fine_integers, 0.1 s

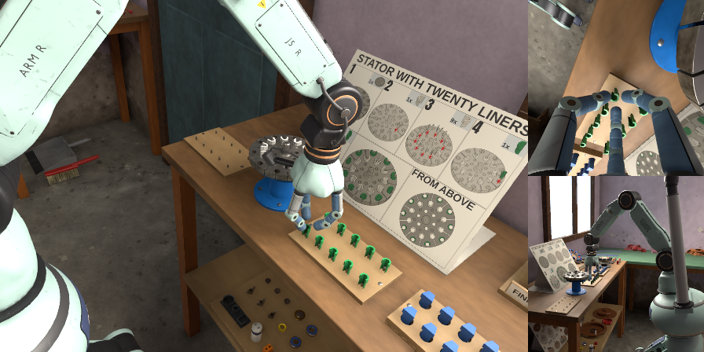R 443 -129 51, 0 0 -100, 100 4 0, 19, tips 0 -17 146, 15 9 147, -15 9 146. Base. Camera 16 -510 568, 50 62 -60, 81 -59 7
44305,-12873,5075,21758,22648,12,1911,0,-1738,14641,1525,889,14669,-1521,892,14620,0,0,0

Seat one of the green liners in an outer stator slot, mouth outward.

44331,-12881,4037,21752,22631,25,1950,0,-1746,14641,1518,905,14665,-1461,845,14621,-11,18,-2
